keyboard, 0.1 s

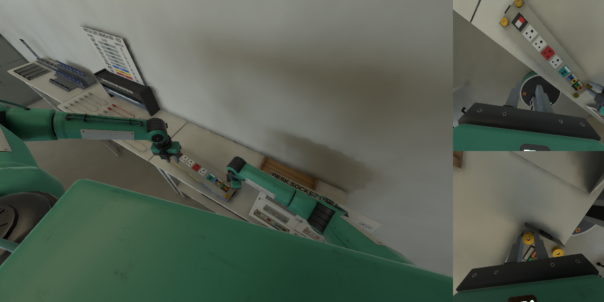R 46 801 325, 0 100 0, 7 -1 -100, 24. L -256 621 376, 0 100 -1, 100 0 -4, 32. Base. Head 14 55. Camera 856, 0 82 57, 100 0 0

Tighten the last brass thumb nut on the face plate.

R> s1 q6 z15
